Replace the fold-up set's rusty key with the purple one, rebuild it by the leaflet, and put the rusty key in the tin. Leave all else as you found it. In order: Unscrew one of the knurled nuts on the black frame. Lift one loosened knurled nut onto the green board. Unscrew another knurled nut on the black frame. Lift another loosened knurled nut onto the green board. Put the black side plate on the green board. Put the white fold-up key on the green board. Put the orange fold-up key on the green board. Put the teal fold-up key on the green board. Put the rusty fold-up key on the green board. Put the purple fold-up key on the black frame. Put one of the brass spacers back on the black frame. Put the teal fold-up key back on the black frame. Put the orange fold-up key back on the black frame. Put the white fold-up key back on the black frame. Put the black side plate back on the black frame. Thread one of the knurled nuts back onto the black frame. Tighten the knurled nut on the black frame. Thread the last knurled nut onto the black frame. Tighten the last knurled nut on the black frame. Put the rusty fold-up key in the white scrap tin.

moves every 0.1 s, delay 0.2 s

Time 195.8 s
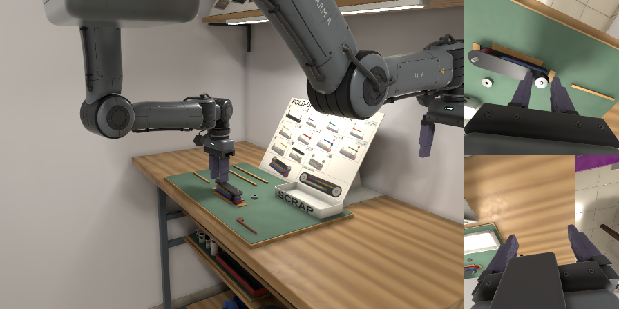C516 R613561449500600500551500414094e540514397 L487601532500600500420500561035e427538466

L501500500500446500500
L500501500500446500500
L500500500500446500500e510500509
L500499500500446500500
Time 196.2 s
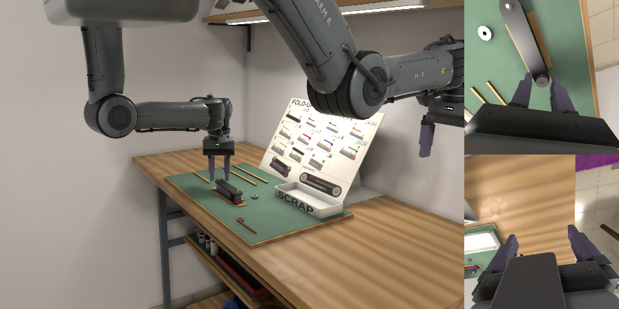C516 R613561449500600500551500414094e540514397 L487601532501600500404501471035e429539468

L500500500500447500500
L499500500500446501500
L500500500499446501500e505500507
L500500501500446500500e500500501
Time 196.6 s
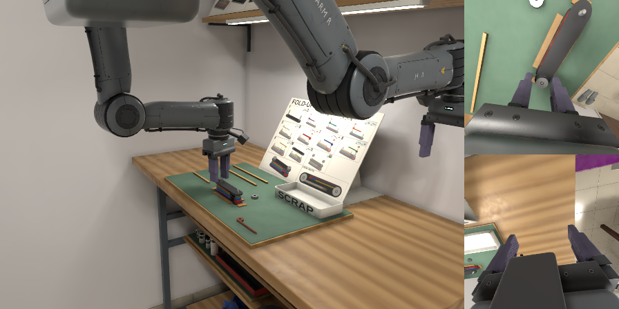C516 R613561449500600500551500414094e540514397 L487601532500600501457501410035e434538472

L499501500500446500500e500500500
L500500499500446500500e500500501
L500500500500446500500e500500501
L500500500500446500500e499500500
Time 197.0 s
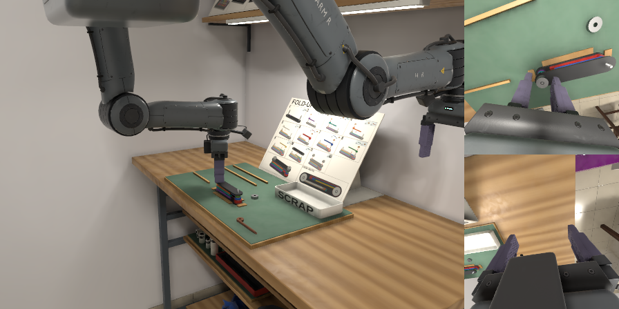C516 R613561449500600500551500414094e540514397 L487601532500600500528500404035e434538472

L500500500500449500500e500500500
L500500500500469500500
L500500500500489500500
hold
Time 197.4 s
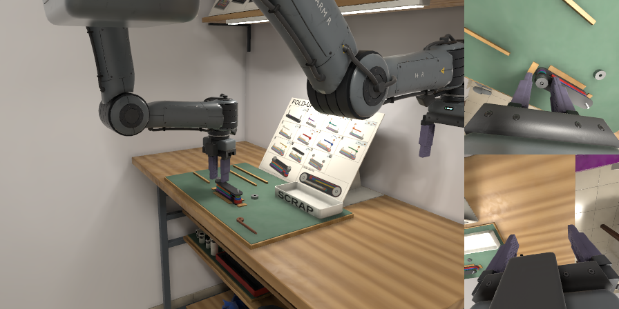C516 R613561449500600500551500414094e540514397 L487601532500600500588500452035e435538472

L500500500500500500477
hold
hold
hold
hold
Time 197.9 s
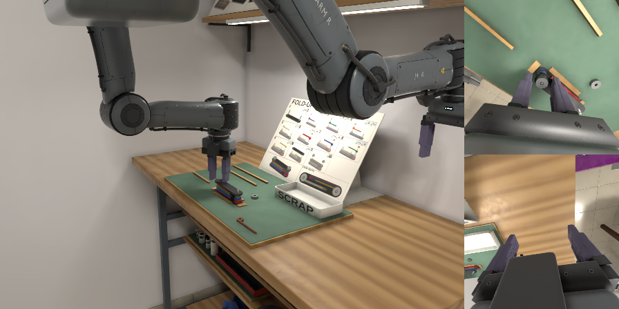C516 R613561449500600500551500414094e540514397 L487601532500600500589500454035e435538472

hold
hold
hold
L500500501500523500500
L500500501500547500500
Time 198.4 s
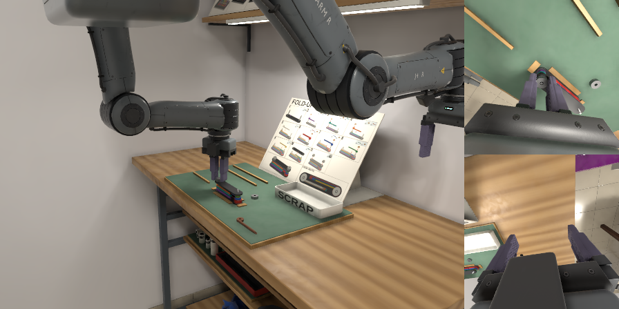C516 R613561449500600500551500414094e540514397 L487601532500600500589500453021e435538472

L500500500500555500500
L500500500500555500500
L500500500500554500500
L500500500500554499500
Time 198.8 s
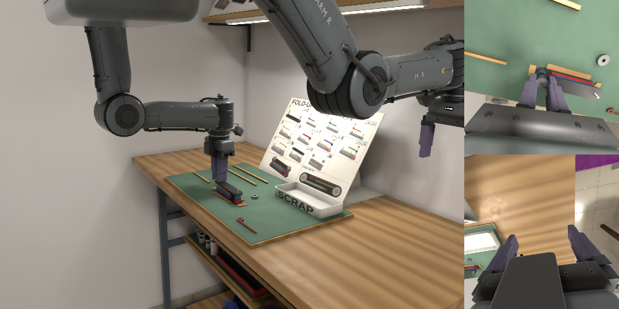C516 R613561449500600500551500414094e540514397 L487601532500600500541500409021e430538470

L500500500500555500500
L500500500500555500500
L500500500500554500500
L500500500500554500500
